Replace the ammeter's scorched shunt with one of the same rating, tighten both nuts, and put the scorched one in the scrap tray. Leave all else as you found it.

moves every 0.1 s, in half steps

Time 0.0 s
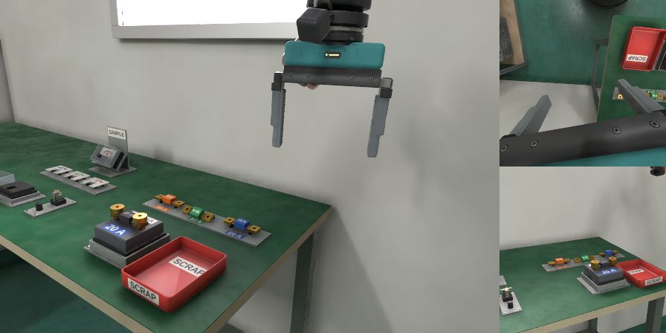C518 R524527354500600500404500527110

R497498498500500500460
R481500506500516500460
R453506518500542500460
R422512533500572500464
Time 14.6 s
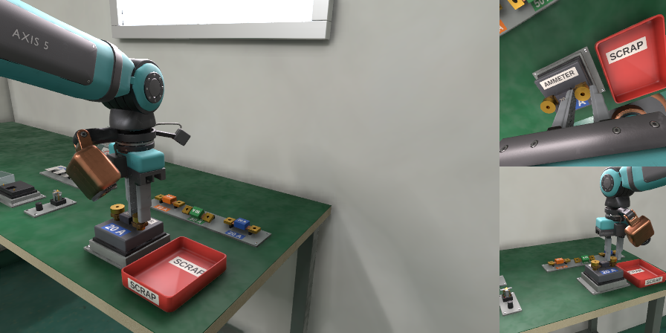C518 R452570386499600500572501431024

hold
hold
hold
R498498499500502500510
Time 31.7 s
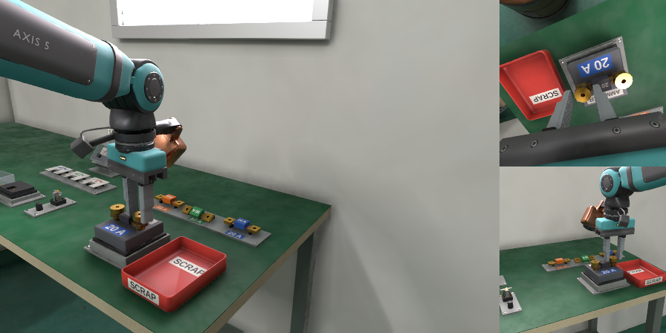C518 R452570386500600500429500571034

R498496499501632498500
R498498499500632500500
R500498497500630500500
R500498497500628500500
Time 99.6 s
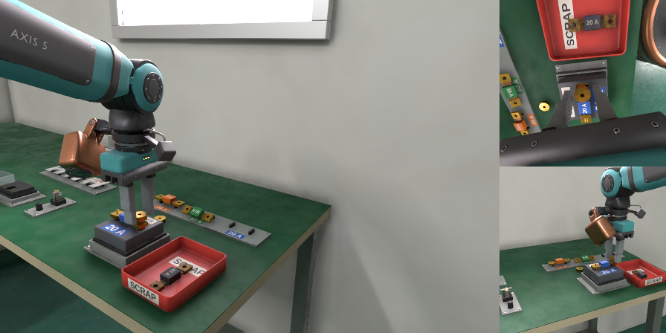C518 R452570386500600500466500406034

R498498499500368500500
R498498499500368500500
R500496500498368499500
R501498498498368499500
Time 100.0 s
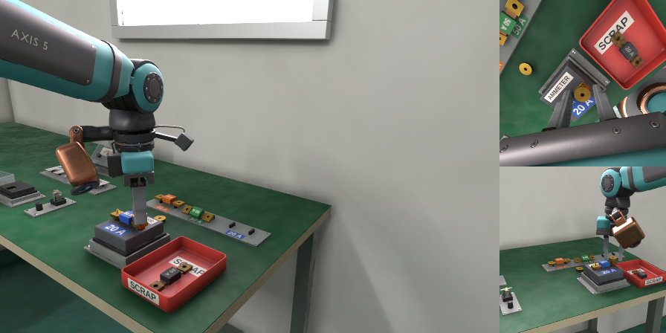C518 R452570386500600500547500412034

R498498499500390500500
R498498499500428500500
R498496499500464500500
hold
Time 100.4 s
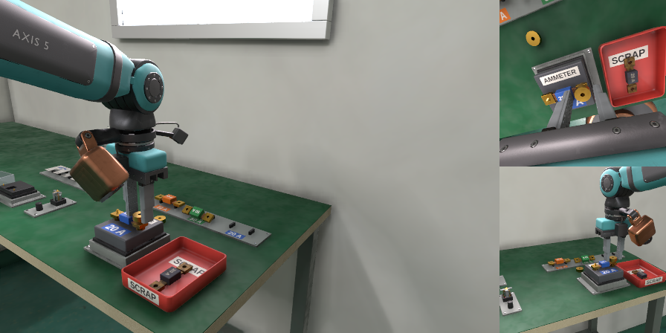C518 R452570386500600500580500441034

hold
hold
R500498497500502500466
hold
hold
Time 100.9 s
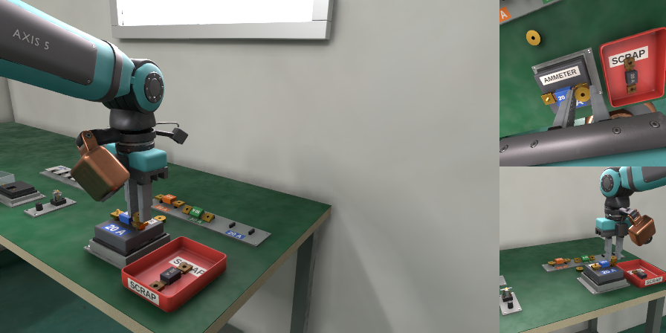C518 R452570386499600500580500440023

hold
R500498497500524500500
R500498497500568500500
R500498497500608500500
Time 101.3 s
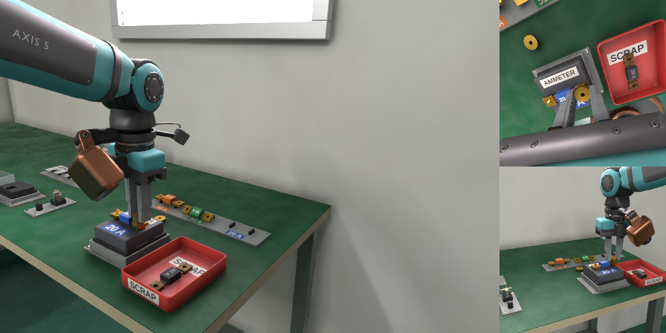C518 R452570386500600500570500429023

R500498497500628500500
R500498497500632500500
R500498497500634500500
R500498497500634500500
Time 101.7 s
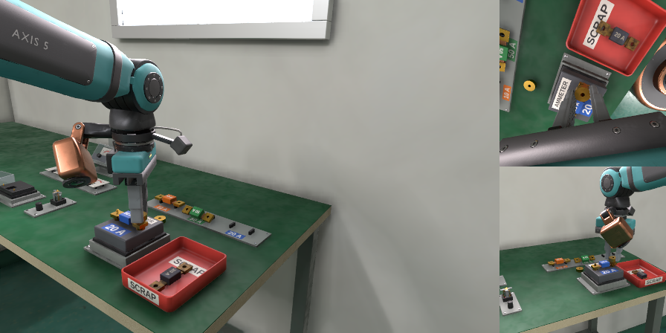C518 R452570386500600500496500400023

R500498497500632500500
R500498497500632500500
R500498497500632500500
R500498497500634500500
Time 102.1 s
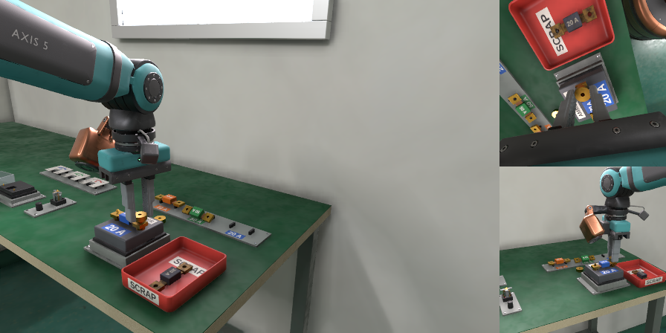C518 R452570386500600500423500436023

R500498497500634500500
R500498497500634500500
R500498497500632500500
R500498497500632500500
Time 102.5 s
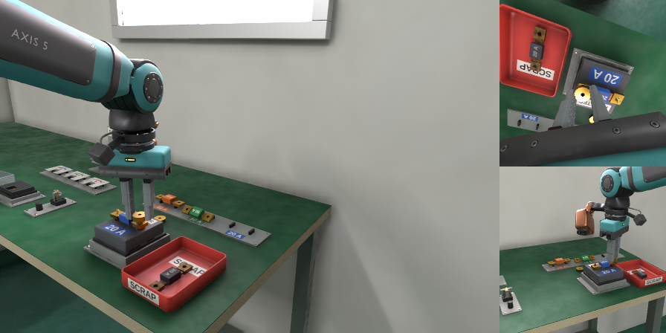C518 R452570386500600500401500514023

R500498497500632500500
R500498497500632500500
R500498497500632500500
R500498497500632500500
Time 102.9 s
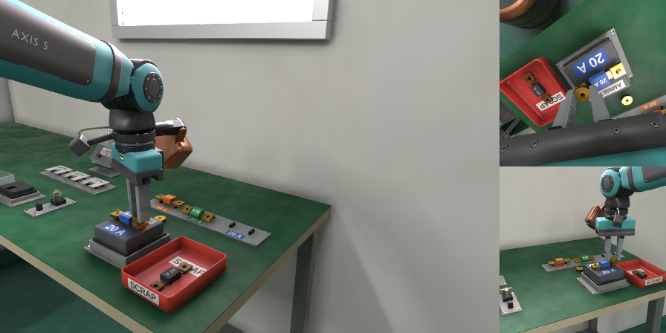C518 R452570386500600500444500583023

R500498497500632500500
R500498497500632500500
R498498499500632500500
R498498499500632500500
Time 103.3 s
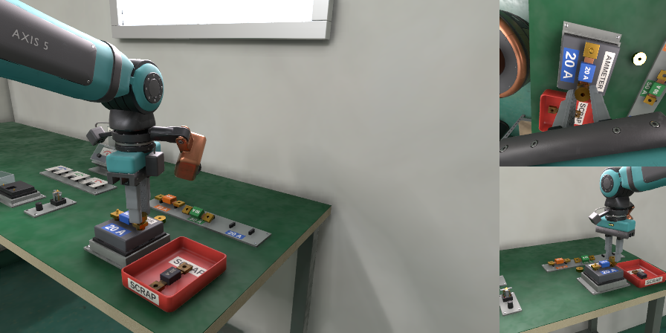C518 R452570386500600500524500597023

R498498499500632500500
R498498499500632500500
R498498499500632500500
R498498499500610500500
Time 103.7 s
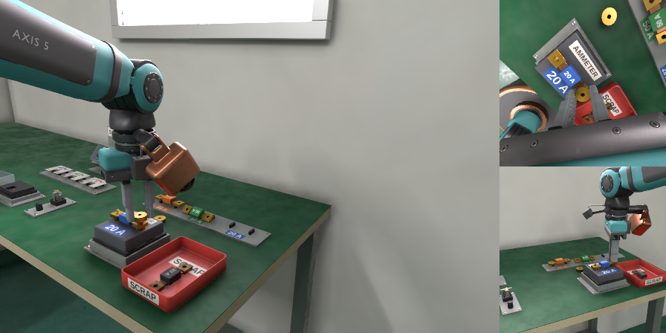C518 R452570386500600500588500547023

R498498499500572500500
R498498499500536500500
hold
hold
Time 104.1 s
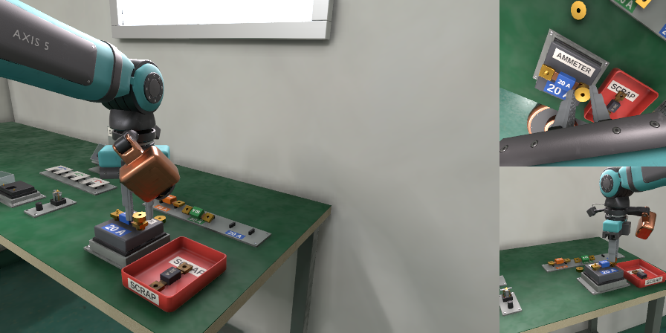C518 R452570386500600500599500515023

hold
R500498497500500500511
hold
hold
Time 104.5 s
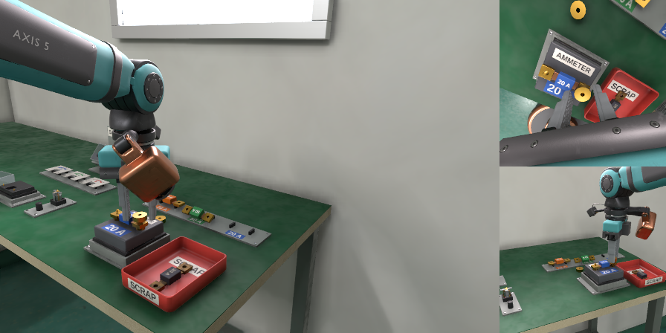C518 R452571386500600499599500515034

hold
R498498499500492500500
R498498499500454500500
R498498499500410500500
R500496500500380500500
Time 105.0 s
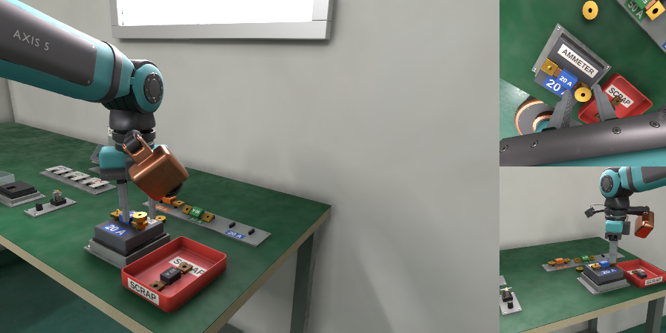C518 R452571386500600499592500539034

R500496500502370501500
R500498497502368501500
R500498497500368500500
R500498497501368498500
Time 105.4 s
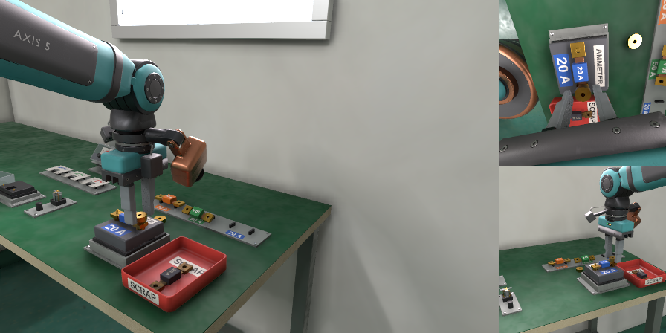C518 R452570386500600499533501594034

R498498499501368498500
R498498499502368501500
R498496499500368500500
R501496498500368500500
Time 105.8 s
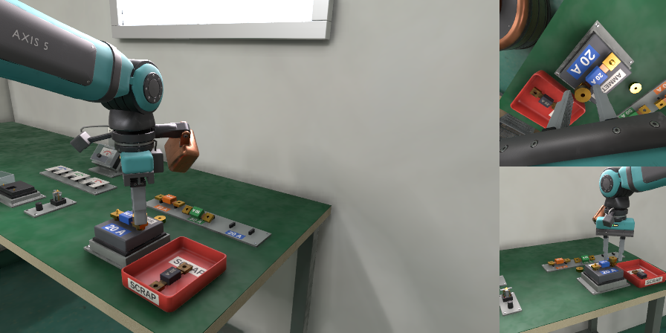C518 R452570386500600500462500592034

R500498497500368500500
R500498497502368501500
R498498499502368501500
R498496499500368500500
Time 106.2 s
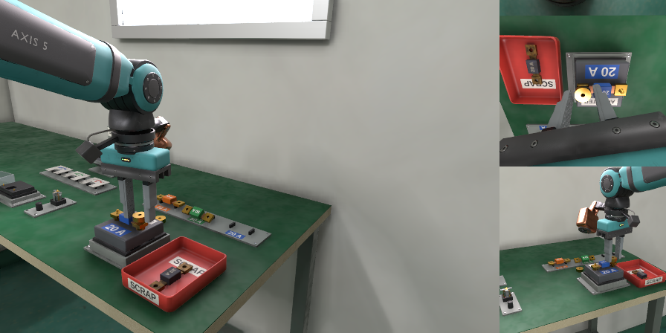C518 R452570386500600500403500523034

R498498499500368500500
R501498498500368500500
R501498498500370500500
R500496497500370500500
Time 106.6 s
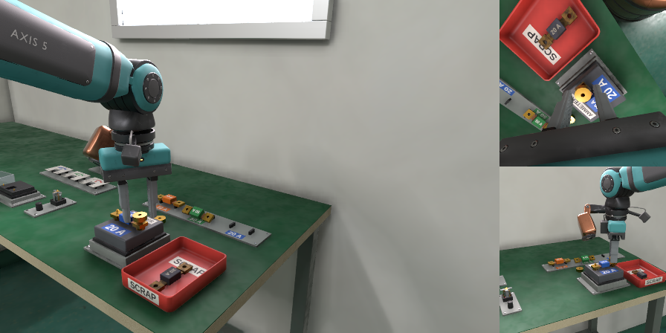C518 R452570386500600500417501443034

R498498499499368502500
R498498499499368502500
R500498500500368500500
R498496499500368500500
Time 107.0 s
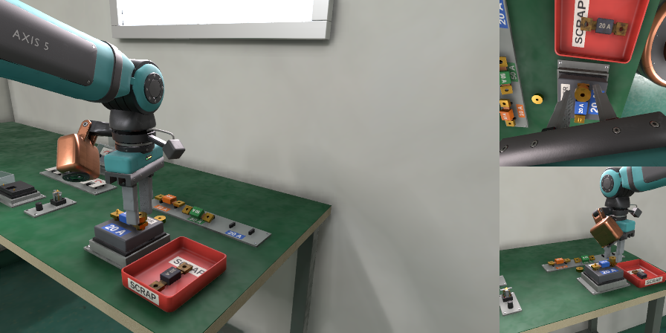C518 R452570386500600500486500401034

R500496497500368500500
R500498497498368499500
R498498499500376500500
R498498499500408500500
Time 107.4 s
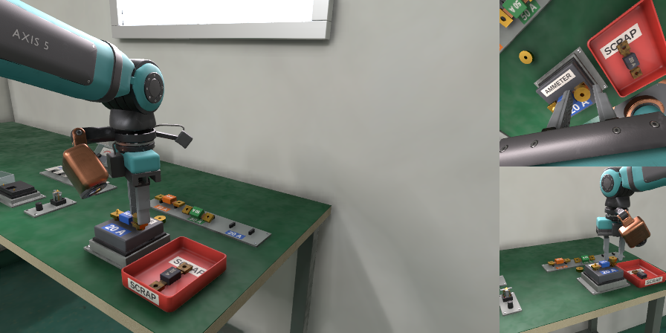C518 R452570386500600500564500423034

R498498499500446500500
hold
hold
hold
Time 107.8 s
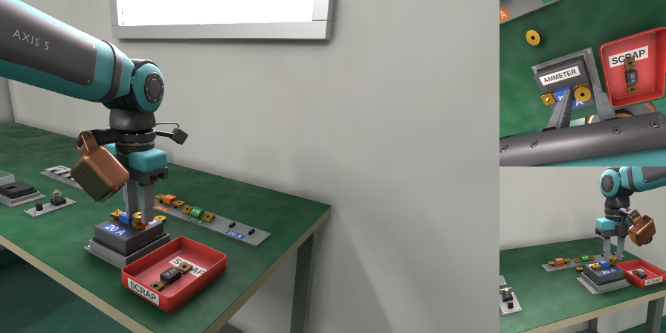C518 R452570386499600500580500440034

R501498498500500500466
hold
hold
hold
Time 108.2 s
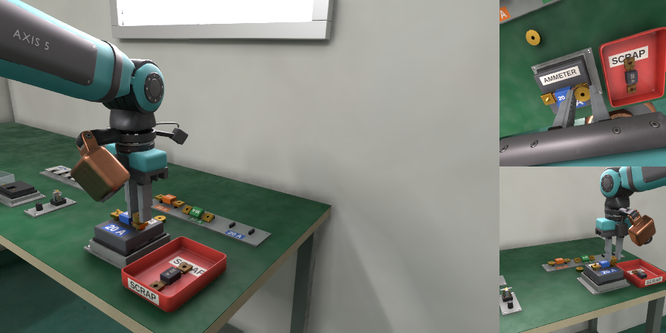C518 R452570386499600500580500441023

R498498499501508498500
R498498499501546498500
R498498499500590500500
R500498497500622500500
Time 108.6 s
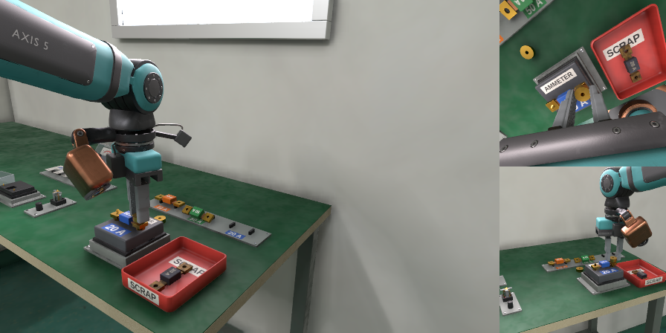C518 R452570386500600500563500422023

R501498498500630500500
R501498498500632500500
R500498497500632500500
R500498497500632500500
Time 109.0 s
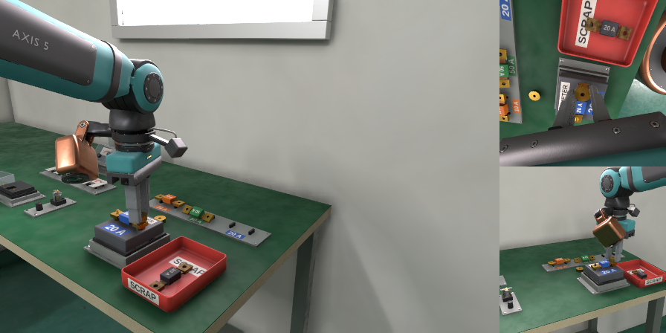C518 R452570386500600500475500403023

R500498497500632500500
R500498497500632500500
R500498497500632500500
R500498497500632500500
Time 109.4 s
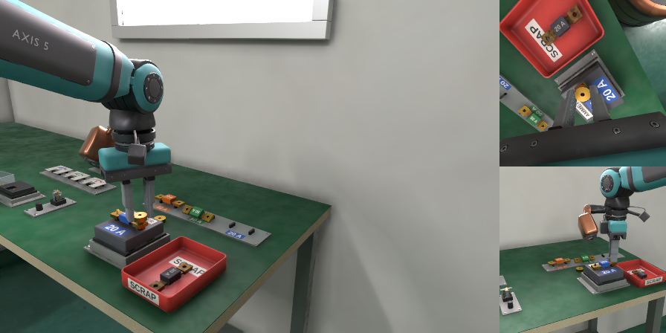C518 R452570386500600500411500454023

R500498497500632500500
R500498497500632500500
R500498497500632500500
R500498497500630500500
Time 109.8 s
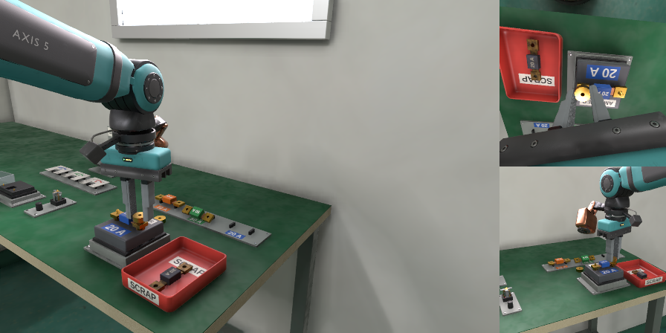C518 R452570386500600500406500535023

R500498497500630500500
R500498497500632500500
R500498497500632500500
R500498497500632500500
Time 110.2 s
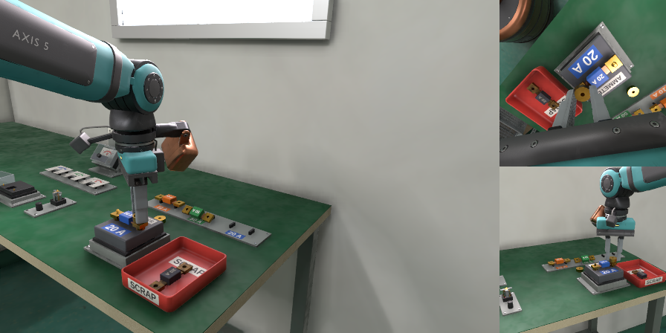C518 R452570386500600500453500588023

R500498497500632500500
R500498497500632500500
R498498499500632500500
R498498499500632500500
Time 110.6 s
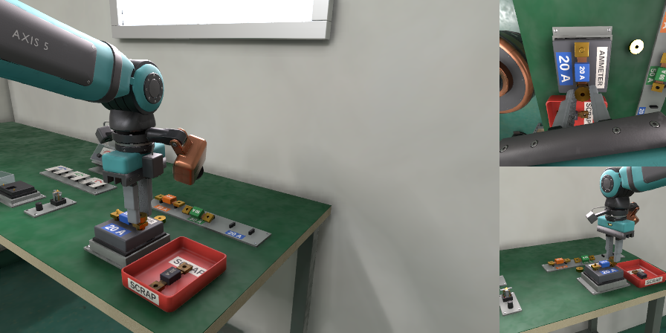C518 R452571386500600500544500590023

R498498499500632500500
R498498499500632500500
R498498499500626500500
R498498499500592500500
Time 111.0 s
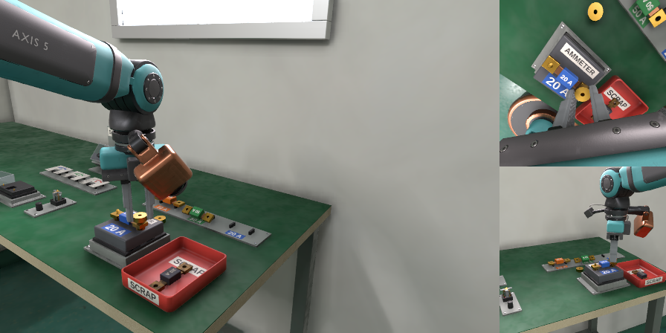C518 R452571386500600500595500530023

R498498499500554500500
hold
R498496499500508500500
hold
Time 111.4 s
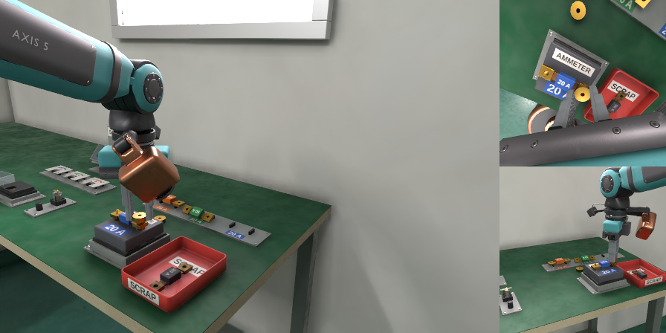C518 R452571386500600500599500515023

hold
hold
R500498497500498500511
hold
R500498497500500500500
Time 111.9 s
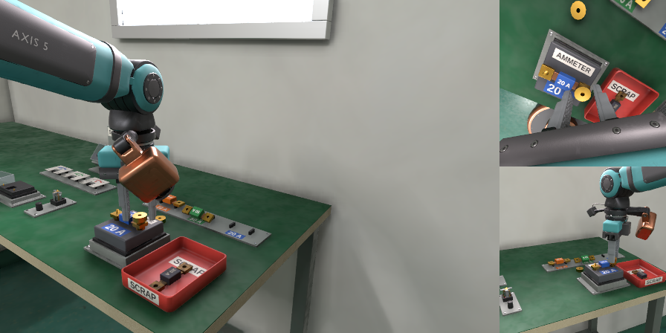C518 R452571386500600500599500515034

hold
R500496500500476500500
R500496500500430500500
R498498499500390500500
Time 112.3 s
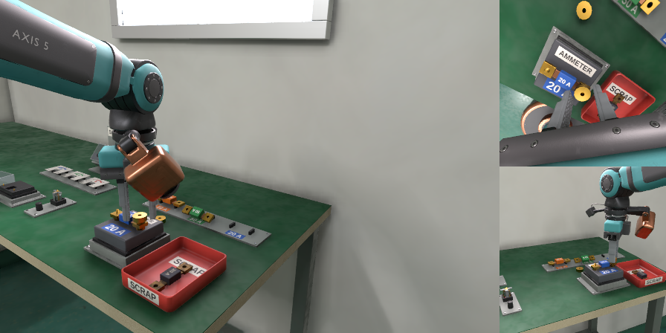C518 R452570386500600500595500530034

R498498499500372500500
R500498497500370500500
R500498497500368500500
R500498497500368500500
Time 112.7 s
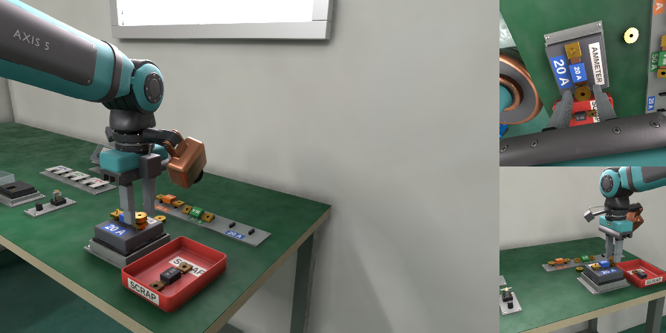C518 R452570386500600499543501590034

R498498499500368500500
R498496499502368501500
R498496499502368501500
R500496497502368501500
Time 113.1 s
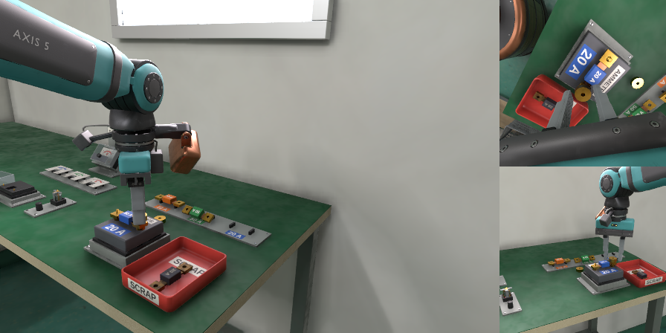C518 R452570386500600499462500592034

R501498498501368498500
R501498498500368500500
R498498499500368500500
R498498499500370500500
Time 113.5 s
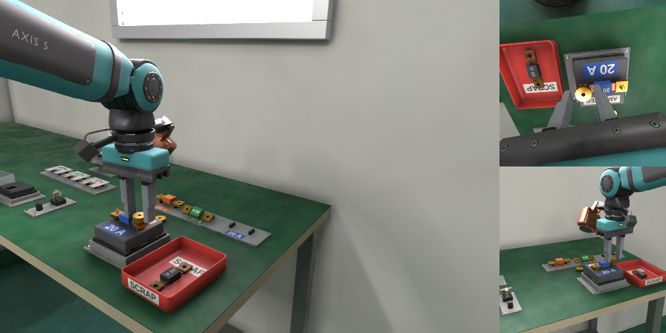C518 R452570386500600500410501543034

R498498499502370501500
R500498497502368501500
R500498497500368500500
R498498499500368500500
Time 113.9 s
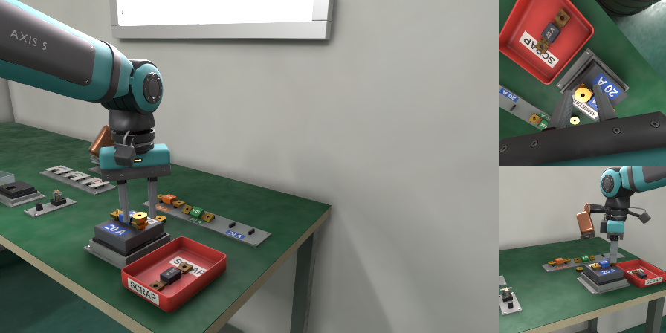C518 R452570386500600501412501452034

R498496499500368500500
R500496500499368502500
R501496498498368499500
R498498499498368499500
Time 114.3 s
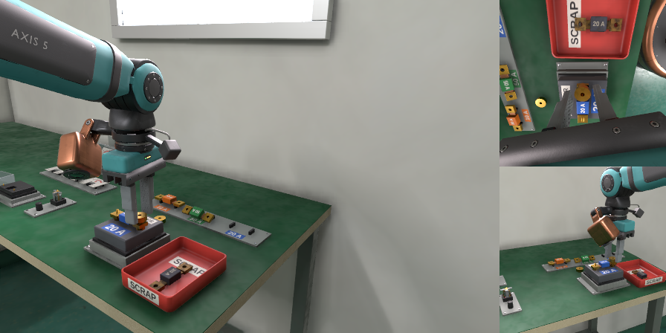C518 R452570386500600500466500406034

R498498499500368500500
R498498499500370500500
R501498498500370500500
R500498497500390500500
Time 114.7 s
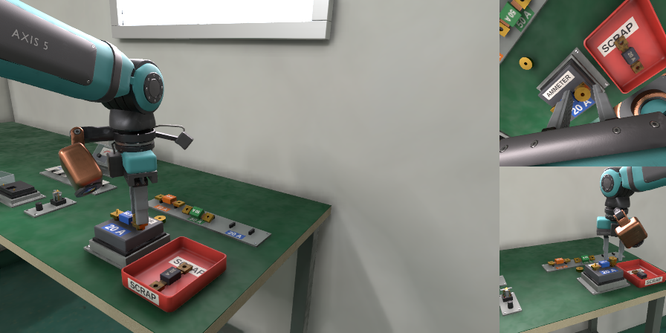C518 R452570386500600500547500412034

R500498497500426500500
R498498499500464500500
hold
hold
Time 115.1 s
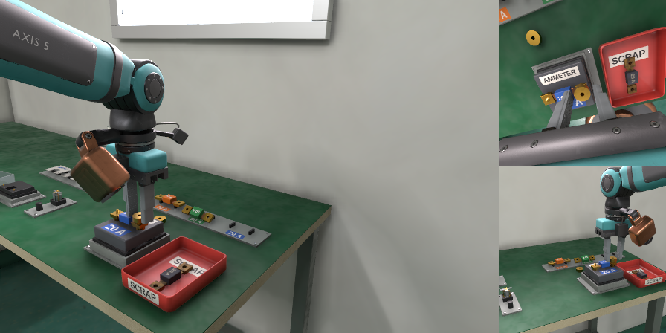C518 R452570386499600500580501441034

hold
R500498497500500500466
hold
hold
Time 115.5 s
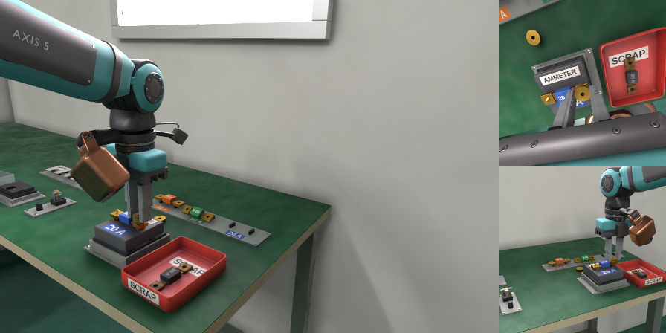C518 R452570386499600500580501441023

hold
R498498499500526500500
R498498499500570500500
R498498499500608500500
